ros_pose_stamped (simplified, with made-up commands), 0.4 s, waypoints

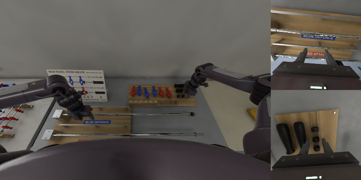R 528 -415 41, 0 0 -100, -100 0 0, 42. L 297 297 139, -13 0 -99, 0 -100 0, 60. Base. Head 0 56. Camera 126 0 711, 56 0 -83, 0 -100 0
right_pose: {position: {x: 0.5283, y: -0.4151, z: 0.0408}, orientation: {x: 0.709, y: -0.706, z: -0.001, w: 0.001}}
right_gripper: {position: 0.0424}
left_pose: {position: {x: 0.2973, y: 0.2973, z: 0.1395}, orientation: {x: 0.998, y: 0.002, z: -0.067, w: 0.001}}
left_gripper: {position: 0.0595}
base: {forward: 0.0000, left: 0.0000, turn_left: 0.000}
head: {pan: 0.000, tilt: 0.977}

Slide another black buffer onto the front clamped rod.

right_pose: {position: {x: 0.5294, y: -0.4160, z: 0.0183}, orientation: {x: 0.709, y: -0.706, z: 0.000, w: 0.000}}
left_pose: {position: {x: 0.2976, y: 0.2973, z: 0.1394}, orientation: {x: 0.998, y: 0.002, z: -0.067, w: 0.002}}
head: {pan: 0.001, tilt: 0.975}
